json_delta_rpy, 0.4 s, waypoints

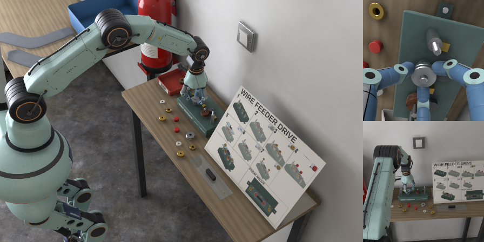R 597 -48 79, 0 -1 -100, 97 -24 0, 28, tips 0 -22 146, 19 10 146, -20 11 146. Base. Camera -75 -1178 1361, 32 60 -73, 88 -47 1

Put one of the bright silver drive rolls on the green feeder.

{"arm": {"position": {"x": 0.3, "y": 0.6, "z": -13.1}, "grip": 0.09, "thumb": {"thumb_x": 0.0, "thumb_y": 12.3, "thumb_z": -5.3}, "index": {"index_x": -14.1, "index_y": -10.4, "index_z": -7.8}, "middle": {"middle_x": 14.1, "middle_y": -7.5, "middle_z": -6.8}}}
